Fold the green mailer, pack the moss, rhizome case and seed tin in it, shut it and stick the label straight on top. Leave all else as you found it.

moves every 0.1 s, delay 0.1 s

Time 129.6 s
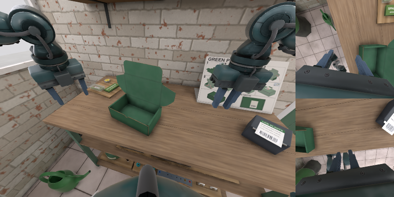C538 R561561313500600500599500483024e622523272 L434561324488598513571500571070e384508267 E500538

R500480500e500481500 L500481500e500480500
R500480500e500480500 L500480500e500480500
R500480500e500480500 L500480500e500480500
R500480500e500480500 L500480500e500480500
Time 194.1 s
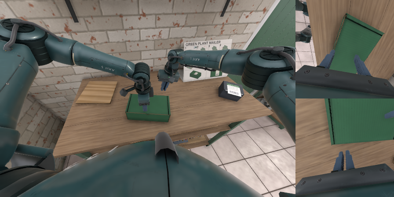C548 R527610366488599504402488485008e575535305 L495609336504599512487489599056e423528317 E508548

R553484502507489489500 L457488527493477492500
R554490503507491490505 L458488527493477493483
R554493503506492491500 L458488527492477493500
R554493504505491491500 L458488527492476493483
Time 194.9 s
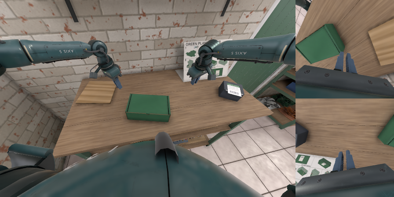C548 R573599369514596525412523458010e599523292 L459599359524597499427519566005e397532304 E508548

R554495502506491491500 L475493516496486496500
R554496500506491491504 L492498505
R554498496507490489500e530511474
R553501492509488487510e533515469 L501500500
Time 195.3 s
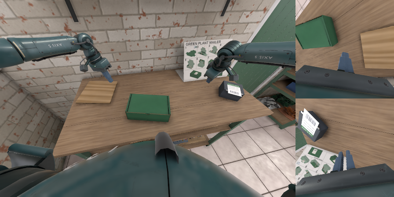C548 R596596370522591535423538450011e610524284 L448595366531595498417528548000e395532303 E508548

R551504488510487486500e533516463
R549505485510486486505e531519460
R548507482510486486500e528518457
R547507482510486486506e524518456
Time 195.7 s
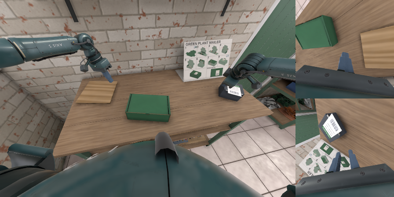C548 R615597366530581550440557444025e624531268 L448595366531595498417528548000e395532303 E508548

R542507483509487487500e518515461
R536506485508489489500e513514467
R524504490505493492500e509513475
R515502494503496495500e505511484
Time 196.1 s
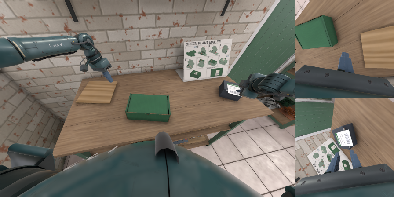C548 R634600358533567566464574443032e632537252 L448595366531595498417528548000e395532303 E508548

R508501498e502505493
Re500501499
R501499500500500500500
hold
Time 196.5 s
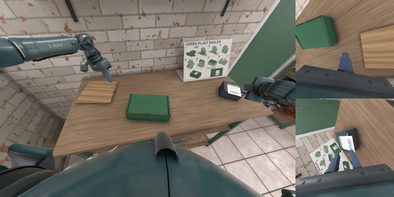C548 R640601356533562571472578444032e633540248 L448595366531595498417528548000e395532303 E508548

hold
hold
R503519508500499500504
R506537516500499500506
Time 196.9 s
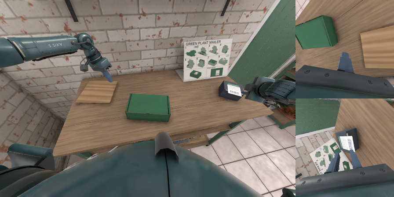C548 R640601356533562571472578444032e633540247 L448595366531595498417528548000e395532303 E508548

R507539519500499500500
R507529518
R507520517
R506514515500500500487
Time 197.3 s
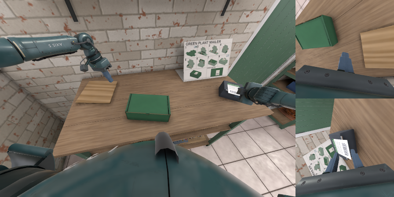C548 R643615363532562571473578444038e630545258 L448595366531595498417528548000e395532302 E508548

R504505509
R502497502500500500476
R500493499
R501492500500500500481
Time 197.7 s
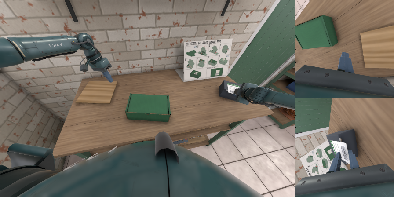C548 R645618367532563571473578444019e628546262 L448595366531595498417528548000e395532303 E508548

R501493500500500500500
R500492499
hold
hold
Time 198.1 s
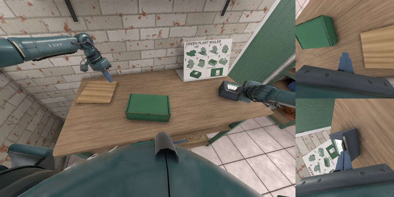C548 R645615367532562571473578444000e629545261 L448595366531595498417528548000e395532302 E508548

hold
R497487494e504491493
R493473488
R489468484
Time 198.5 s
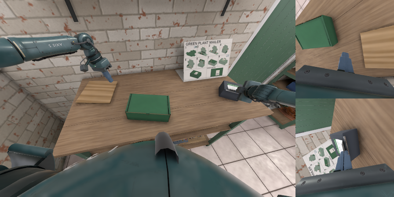C548 R644613366532562572473579444000e629544260 L448595366531595498417528548000e394532302 E508548

R486470486
R474474493498498500500
R462478497497496501500
R453481501496495501500e497490507
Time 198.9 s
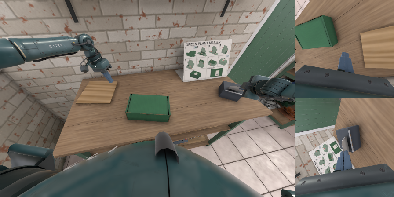C548 R637601360532563571473578443000e632540252 L448596366531595498417528548000e395532303 E508548

R449485503496495501500e494487514
R448487505496494501500
R448488505496494501500
R448488505496495501500
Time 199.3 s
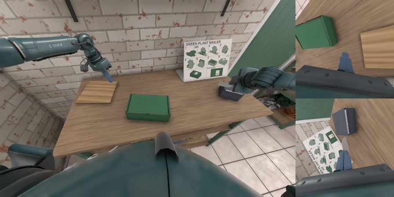C548 R616593361525567570477574437000e630534257 L448595366531595498417528548000e395532303 E508548

R449488504496495501500
R448490502496494501500e486487523
R447492499496495501500
R447496495497496501500
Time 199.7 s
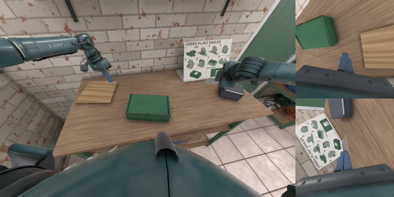C548 R594588363519571568481570431000e625530266 L448595366531595498417528548000e395532303 E508548

R447498493497496501500
R448501492497496501500e481494524
R447502491497497501500e478492525
R447503490498497501500e476493525
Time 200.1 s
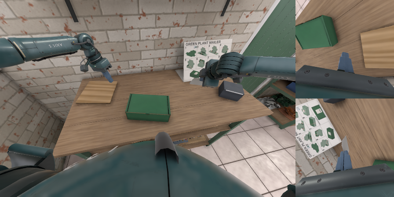C548 R571587361514575565484567427000e618527276 L448595366531595498417528548000e395532303 E508548

R448502490498497501500
R448502490497496500500
R448503490497496500500
R448502490498496501500
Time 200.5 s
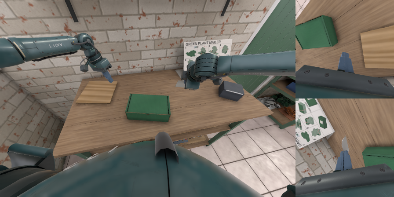C548 R549588356510577563487564424000e607525287 L448595366531595498417528548000e395532303 E508548

R448502490498496501500e464497522
R448502490497497501500e461497521
R448502490497497501500e460499519
R453502490498497501500e464501515
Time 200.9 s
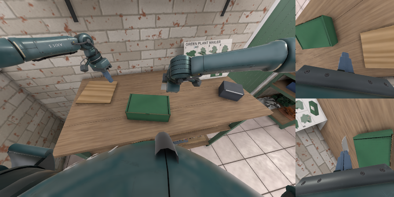C548 R526589352506579561491561421000e591524297 L448595366531595498417528548000e395532303 E508548

R460501492499497501500e470500511
R472501495499498501500
R484500497499499500500
R493500499
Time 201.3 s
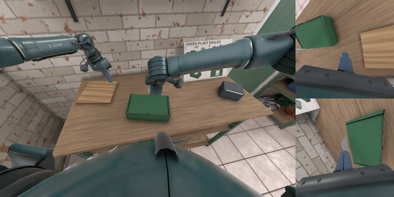C548 R509589349503581559493559419000e578524302 L448595366531595498417528548000e395532303 E508548

R497500500500499500500
hold
hold
hold
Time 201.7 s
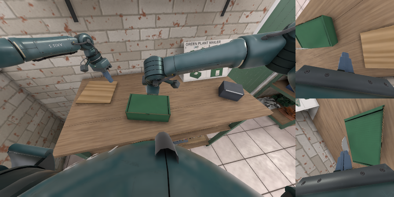C548 R507589348503581558494558419000e576524302 L448595366531595498417528548000e395532303 E508548

R498510497
R496519495
R495521490
R496518486
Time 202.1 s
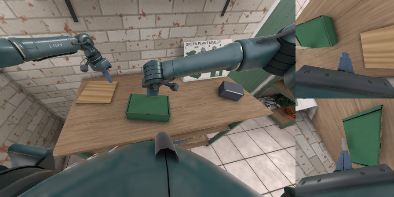C548 R507592348503581558494558419000e575526303 L448595366531595498417528548000e395532303 E508548

R498518483
R499518483
R499519486
R499521488
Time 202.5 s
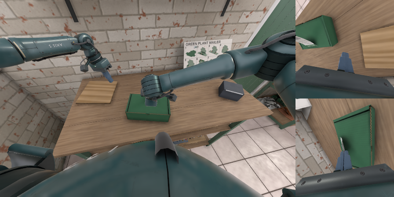C548 R505601341503581559494559419000e574530304 L448595366531595498417528548000e395532303 E508548

R500522491
R500521493
R500513497
R499505499499500500513
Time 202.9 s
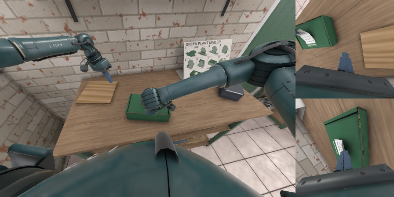C548 R505610337503581558494559419000e572536305 L448595366531595498417528548000e395532303 E508548

R500500500496500501500
R500500500491500501523
R500501501487500501500
R500502501485500501514
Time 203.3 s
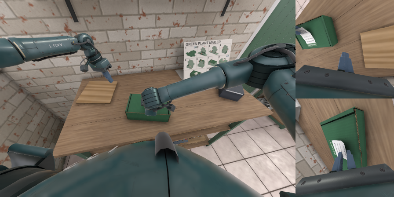C548 R505612336502585553493553416018e573536305 L448595366531595498417528548000e395532303 E508548

R500503501484500501500
R500503501484500501509
R500503501484500501500
R500503502483500501509
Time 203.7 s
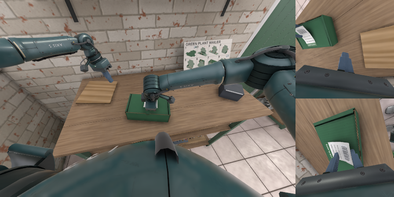C548 R505613337501595532493532406040e574537305 L448595366531595498417528548000e395532303 E508548

R500504502483500501500
R500504502484500501509
R499504502485500501500
R499504502487500501500
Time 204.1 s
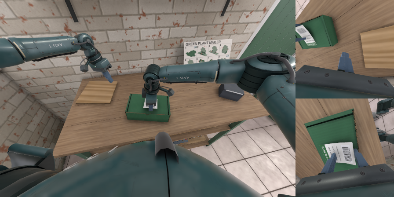C548 R505614337500600508492508401058e573541305 L448595366531595498417528548000e395532303 E508548

R500503502491500500500
R500501501495500500500
R500500500
hold
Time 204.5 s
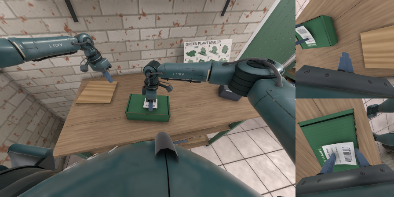C548 R505616338499600494492493401058e570545306 L448595366531595498417528548000e395532303 E508548

hold
R500500501
hold
hold
